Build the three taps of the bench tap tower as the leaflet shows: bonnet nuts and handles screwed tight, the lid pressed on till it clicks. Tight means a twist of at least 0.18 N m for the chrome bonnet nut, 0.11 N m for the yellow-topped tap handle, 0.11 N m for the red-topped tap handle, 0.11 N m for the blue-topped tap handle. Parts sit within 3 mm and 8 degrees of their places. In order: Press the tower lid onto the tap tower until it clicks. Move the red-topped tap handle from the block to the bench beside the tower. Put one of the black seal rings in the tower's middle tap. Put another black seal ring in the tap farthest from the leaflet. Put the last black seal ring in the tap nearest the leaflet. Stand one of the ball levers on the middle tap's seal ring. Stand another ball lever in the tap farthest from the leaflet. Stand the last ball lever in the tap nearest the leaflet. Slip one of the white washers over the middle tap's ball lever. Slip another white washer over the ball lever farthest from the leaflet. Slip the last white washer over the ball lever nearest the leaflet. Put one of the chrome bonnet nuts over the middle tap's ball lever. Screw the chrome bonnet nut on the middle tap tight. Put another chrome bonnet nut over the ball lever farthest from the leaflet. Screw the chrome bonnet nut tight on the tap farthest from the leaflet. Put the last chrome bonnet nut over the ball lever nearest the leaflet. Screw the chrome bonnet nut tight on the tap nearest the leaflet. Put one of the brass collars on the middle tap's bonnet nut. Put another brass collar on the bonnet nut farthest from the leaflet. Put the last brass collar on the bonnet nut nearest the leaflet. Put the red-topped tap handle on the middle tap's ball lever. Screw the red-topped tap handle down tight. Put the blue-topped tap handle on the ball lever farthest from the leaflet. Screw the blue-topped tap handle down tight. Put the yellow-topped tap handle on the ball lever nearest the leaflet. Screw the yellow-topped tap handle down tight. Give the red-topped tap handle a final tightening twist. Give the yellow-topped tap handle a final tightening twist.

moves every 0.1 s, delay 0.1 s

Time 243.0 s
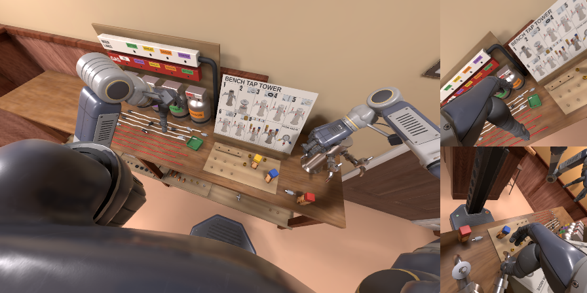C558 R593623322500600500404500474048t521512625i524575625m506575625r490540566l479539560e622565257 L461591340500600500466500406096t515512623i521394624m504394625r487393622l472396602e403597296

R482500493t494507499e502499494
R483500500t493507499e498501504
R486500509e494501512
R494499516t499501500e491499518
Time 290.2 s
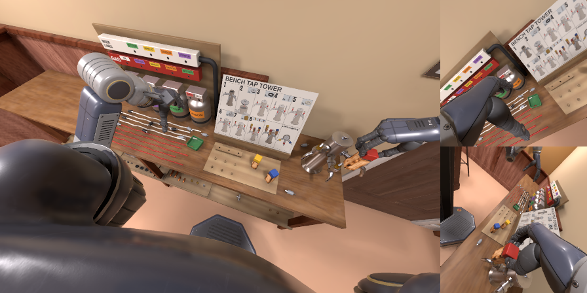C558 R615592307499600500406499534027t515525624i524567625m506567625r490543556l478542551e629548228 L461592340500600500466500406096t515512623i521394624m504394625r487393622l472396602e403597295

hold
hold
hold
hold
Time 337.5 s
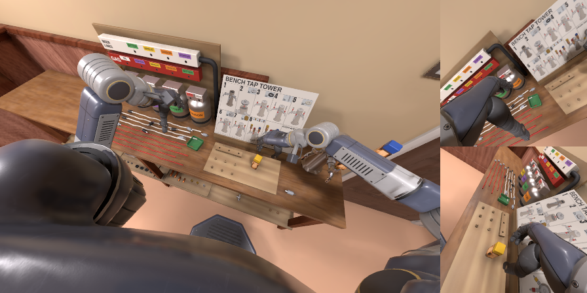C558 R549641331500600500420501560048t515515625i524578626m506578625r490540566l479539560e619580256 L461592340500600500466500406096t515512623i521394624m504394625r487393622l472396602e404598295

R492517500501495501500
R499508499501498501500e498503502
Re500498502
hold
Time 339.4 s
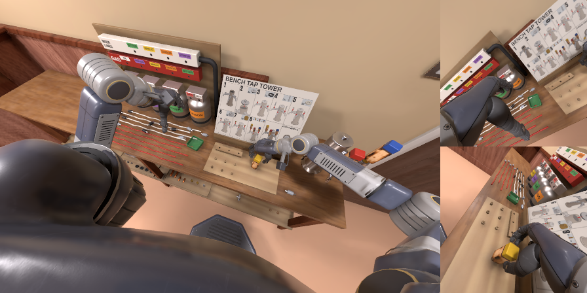C558 R547653332500600500418500557041t515519625i524574626m506575625r490540566l479539560e615587258 L461592340500600500466500406096t515512623i521394624m504394625r487393622l472396602e403597295

Rt500505500i500494500m500495500
Rt500505500i500494500m500495500
Rt500505500i500494500m500495500
Rt500505500i500494500m500495500
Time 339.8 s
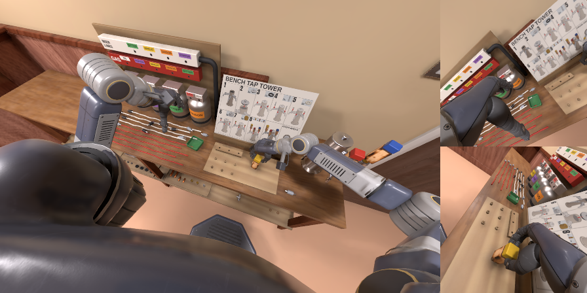C558 R547653332500600500418500557030t515523625i524568626m506569625r490540566l479539560e615587258 L461592340500600500466500406096t515512623i521394624m504394625r487393622l472396602e403597295

Rt500500499i500499500m500495500
Rt500505499i499496499m500498499
Rt501514497i499493498m500496498r500500498l500501498
Rt502522494i499490497m500493497r500500497l501500497
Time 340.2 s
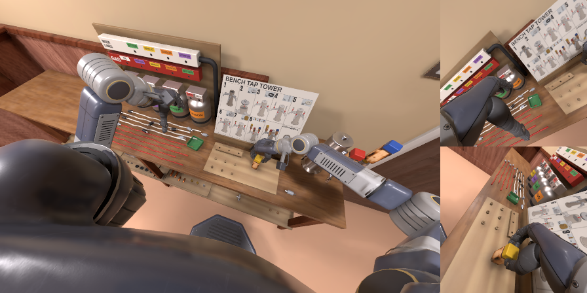C558 R547653332500600500418500557028t515524625i524566626m506567625r490540566l478539559e615587258 L461592340500600500466500406096t515512623i521394624m504394625r487393622l472396602e403597295

Rt502523494i499489497m499492497l501501497
R500498499i498488497m499491497r500500497l501501497
R500491498r500500497
R502481498500501500500r500500497l500500498
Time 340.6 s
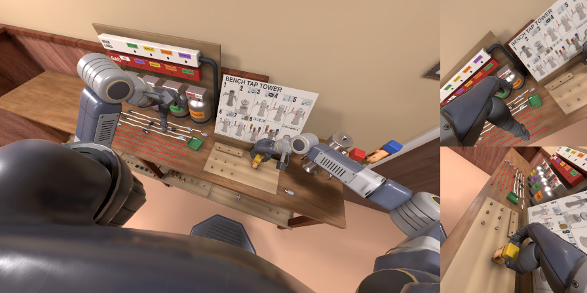C558 R547652332500600500418500557027t515525625i524567626m506567625r490540562l479540556e615586257 L461592340500600500466500406096t515512623i521394624m504394625r487393622l472396602e403597295

R510467494500504500500i499488496r500500497l500500498e512480494
R519455490500507500500
R527448487500511500500r500501497l500501498
R533445485500513500500e519471471
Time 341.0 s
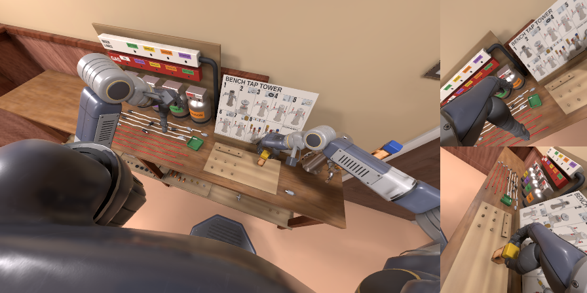C558 R555634328500600500425500566027t515525625i524566626m506567625r490541559l479540553e622576250 L461592340500600500466500406096t515512623i521394624m504394625r487393622l472396602e403598295

R537445485500515500500e517467469
R538446486500516500500r500501498l500501498e514468467
R539447488499517500500e510470469
R541448490499517500500e507472470
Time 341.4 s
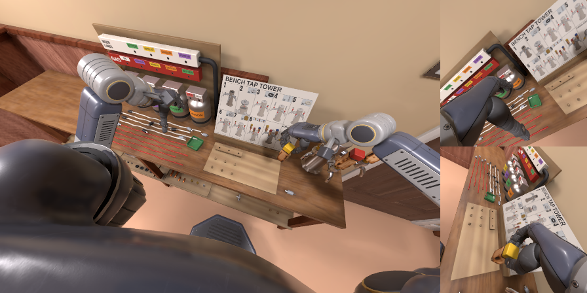C558 R571610322500600501443499582027t515525625i524566626m506567625r490542556l478542551e628562236 L461592340500600500466500406096t515512623i521394624m504394625r487393622l472396602e403598295

R544449493499516500500r499501499e504473475
R545451497500515500500e501475480
R544458505500513500500e500480490
R541468511500510500500e499484501
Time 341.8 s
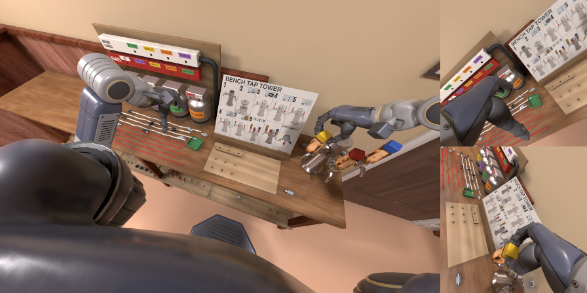C558 R591589322500600501463500593027t515525625i524566626m506567625r490542556l478542551e629552226 L461592340500600500466500406096t515512623i521394624m504394625r487393622l472396602e403598296

R530481513500506500500
R518491511500503500500
R508497506
hold
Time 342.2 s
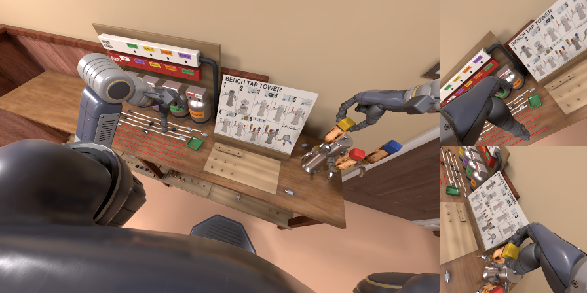C558 R600584326500600500469500595027t515525625i524566626m506567625r490542556l478542551e629550228 L461592340500600500466500406096t515512623i521394624m504394625r487393622l472396602e403598295

hold
hold
R499506499
R498511499
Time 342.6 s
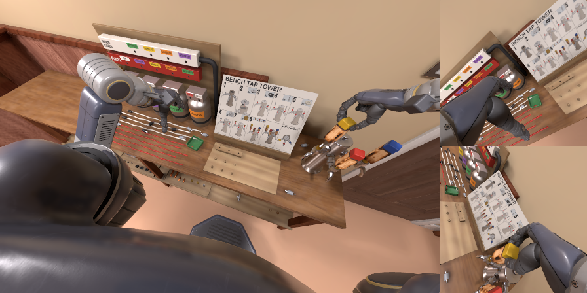C558 R600585326500600500469500595027t515525625i524566626m506567625r490542556l478542551e629550229 L461592340500600500466500406096t515512623i521394624m504394625r487393622l472396602e403598296

R498512499
R498510499
R498507499
R499505499
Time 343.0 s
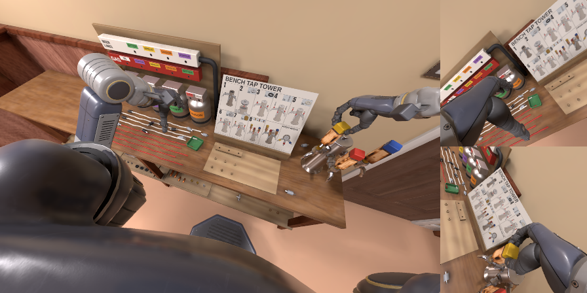C558 R599590326500600500469500595027t515525625i524566626m506567625r490542556l478542551e629553228 L461592340500600500466500406096t515512623i521394624m504394625r487393622l472396602e403598295

R499506499
R499507499e500501500
R499508499
R500508499t503522494i498488497r500501500
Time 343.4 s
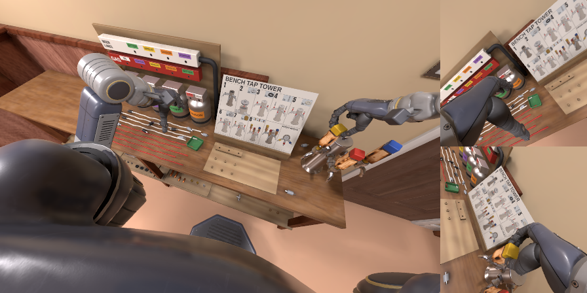C558 R599592327500600501469499595026t515525625i524566625m506567625r490542556l478542551e629554228 L461592340500600500466500406096t515512623i521394624m504394625r487393622l472396602e403598296

R500510498
R501508499
R501506499
R501504499500503500500
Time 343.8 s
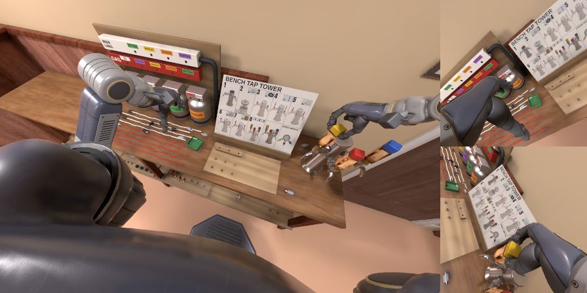C558 R599595327500600501469499595027t516525625i524566626m506567625r490543556l478542551e629555228 L461592340500600500466500406096t515512623i521394624m504394625r487393622l472396602e404598296

R500503499500516500500
R500502498500530500500e499477498
R500501498500534500500
R500501498500530500500
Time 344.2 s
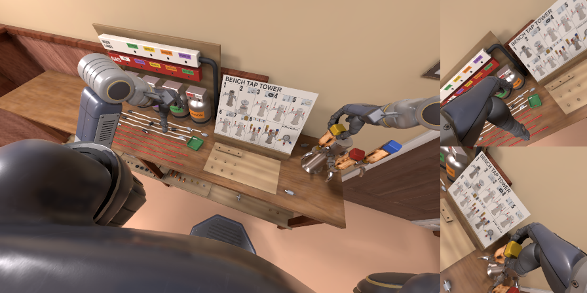C558 R600596327500600501504499600025t516526625i524566626m506567625r490543556l478542551e629548227 L461592340500600500466500406096t515512623i521394624m504394625r487393622l472396602e404598296

R500501499500519500500
hold
hold
hold
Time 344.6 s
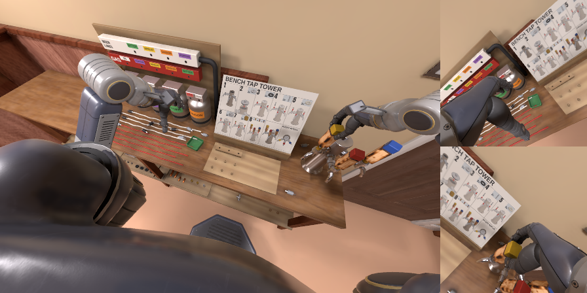C558 R599596326500600500521500598026t516526625i524566626m506567625r490543556l478542551e629545229 L461592340500600500466500406096t515512623i521394624m504394625r487393622l472396602e403598295

Rt501516495i499491497m500493497
Rt500506499i499496499m500497499
Rt501500500i500501500m500501500
Rt500499500i500502500m500502500
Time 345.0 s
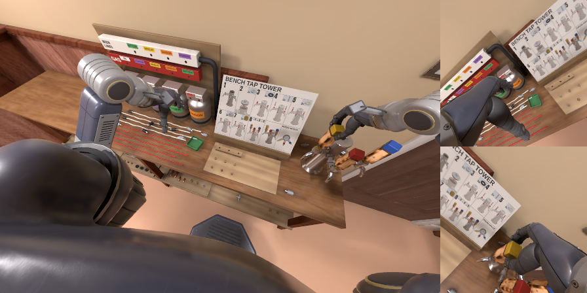C558 R600596326500600500521500598029t515523625i524567626m506568625r490543556l478542551e629545229 L461592340500600500466500406096t515512623i521394624m504394625r487393622l472396602e403598295

Rt500498500i500503500m500504500
Rt500497500i500504500m500504500
Rt500491499i500511499m500510500r500498504l500498504
Rt500493500i500509500m500507500r500499504l500499503
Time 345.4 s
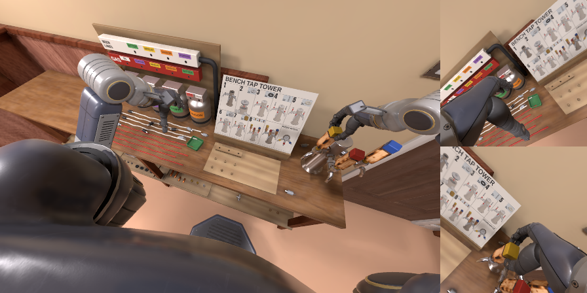C558 R600596326500600500521500598039t516520625i524573626m506574625r490543557l478541551e629545229 L461592340500600500466500406096t515512623i521394624m504394625r487393622l472396602e403598295

Rr500498507l501498506
Ri500501500r500499504l501500503
R499499501r500500503l500500503
R495495508r500500502l500500502
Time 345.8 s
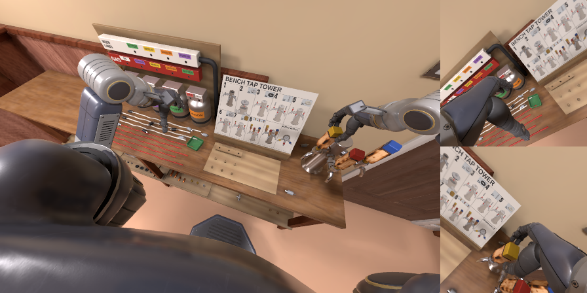C558 R599596327500600500521500598049t516515625i524578626m506578625r490541563l478540557e629545229 L461592340500600500466500406096t515512623i521394624m504394625r487393622l472396602e403598295

R491491516r500500502e497492521
R491493519r500500502e496493524
R495497518500500500500r500500502l500500501e497498520
R501499516t500503499e498502515
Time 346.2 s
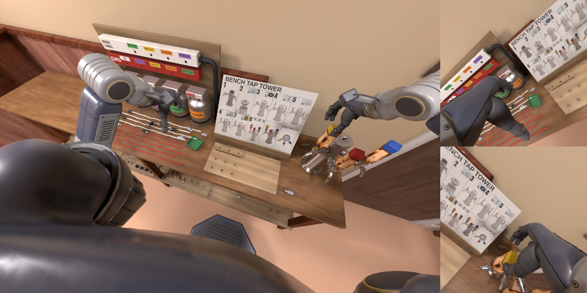C558 R597594334500600500521500598052t516511625i524578626m506578625r490541565l478540558e628543238 L461592340500600500466500406096t515512623i521394624m504394625r487393622l472396602e404598295

R508500515t499505499r500499501e498502512
R514500510t498505499l501499501
R519500504t496505499
R520500496
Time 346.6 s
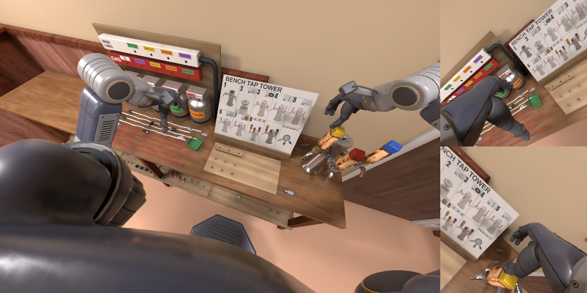C558 R601594339500600500521500598047t518517624i524578626m506578625r490540566l479539560e628544240 L462592340500600500466500406096t515512623i521394624m504394625r487393622l472396602e404598295

R518500488t495501500
R511500483
R504500480t496496501
R497500480t498495501e501497485
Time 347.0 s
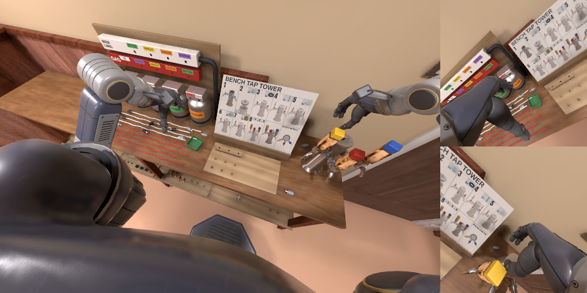C558 R606594334500600500521500598043t513520624i524578626m506578625r490540566l479539560e628545233 L461592340500600500466500406096t515512623i521394624m504394625r487393622l472396602e403598295

R491500483t500494501
R485499489t501495500
R482499495t502495500
R482499502t503497500
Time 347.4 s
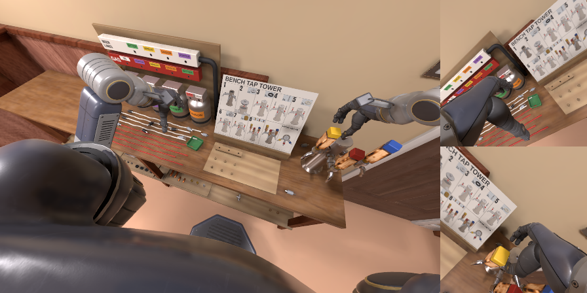C558 R601594329500600500521500598049t511514624i524578626m506578625r490540566l479539560e628544231 L461592340500600500466500406096t515512623i521394624m504394625r487393622l472396602e403598296

R484499507t504499500
R489500512t505500500
R494500516t505503500
R501500517t504505500e497499517
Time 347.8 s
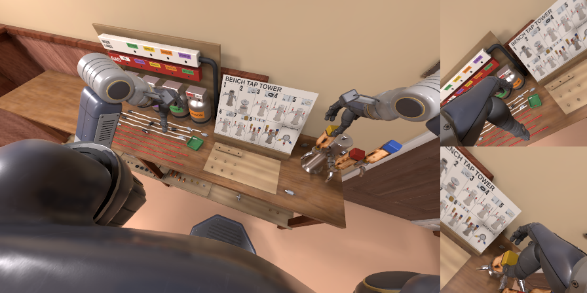C558 R596594334500600500521500598054t516509624i524578626m506578625r490540566l479539560e628544238 L461592340500600500466500406096t515512623i521394624m504394625r487393622l472396602e403598296

R508500516t502507500e498498511
R514499511t500507500e499502506
R519499504t497507500e501505499
R520500496t496505500e502503492
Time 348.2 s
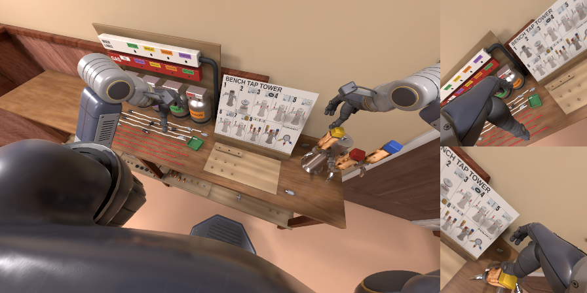C558 R601594339500600500521500598047t520516624i524578626m506578625r490540566l479539560e628544240 L461592340500600500466500406096t515512623i521394624m504394625r487393622l472396602e404598295

R518500488t495502500e503504486
R511500482t495500500e503504483
R504500480t496496500e502500483
R497500481t497494500
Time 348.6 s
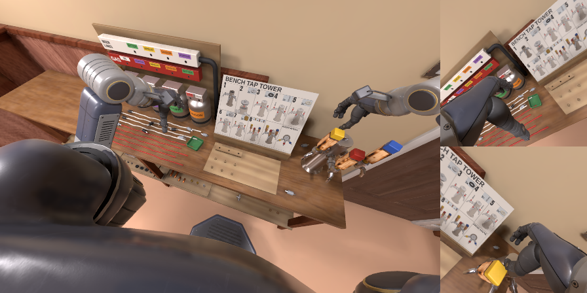C558 R606594334500600500521500598042t514521624i524578626m506578625r490540566l479539560e628545233 L461592340500600500466500406096t515512623i521394624m504394625r487393622l472396602e403598295

R491500483t499494500
R485500488t500494500
R482499495t501495500
R482499502t502496500
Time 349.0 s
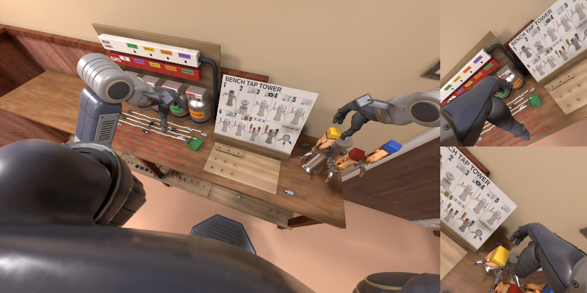C558 R601594329500600500521500598049t511515624i524578626m506578625r490540566l479539560e628544231 L461592340500600500466500406096t515512623i521394624m504394625r487393622l472396602e403598296

R483499508t503498501
R489500513t504500501
R495500516t505503501e497497518
R501500517t504506500
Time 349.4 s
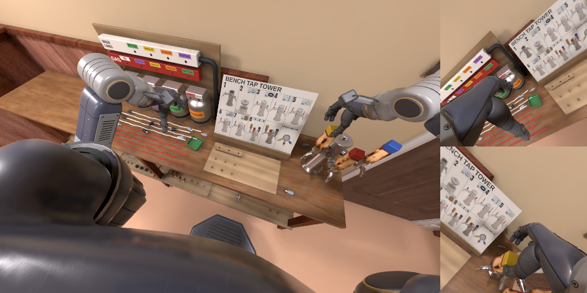C558 R597594334500600500521500598055t515508625i524578626m506578625r490540566l479539560e628543238 L461592340500600500466500406096t515512623i521394624m504394625r487393622l472396602e403598296

R508499516t503508500
R515500511t500508499
R519500504t498507499
R519499495t496505499
